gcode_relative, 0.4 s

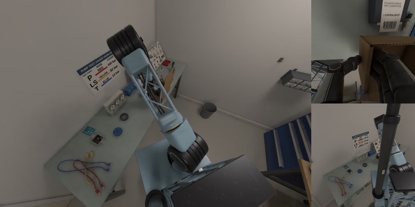R 683 -80 146, 10 -19 -98, 65 -73 20, 3, tips 0 -14 174, 30 12 178, 0 12 178, -30 13 179. Base. Camera 9 177 987, 56 -23 -80, -38 -93 0

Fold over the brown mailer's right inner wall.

G91 G1 X3.0 Y-1.4 Z-46.8 A2.4 B2.1 C-1.0 S0.0
M100 (thumb) 0.0 -1.9 0.9
M100 (middle) 0.0 -0.9 -0.9
M100 (ring) 0.0 -1.0 -1.0
